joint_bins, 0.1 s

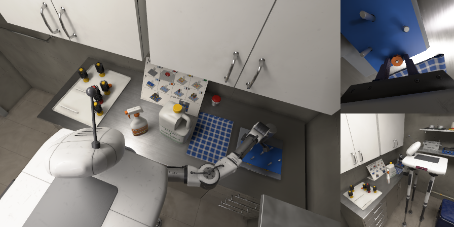R joints 82 95 -94 56 97 -91 -100, 635 -535 62, -1 1 -100, -96 27 1, 38. Torso joints 680. Base. Camera 66 -248 1124, 51 16 -85, 34 -94 3

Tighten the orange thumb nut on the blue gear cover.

128 128 128 128 128 128 127 88 128 128 128 128
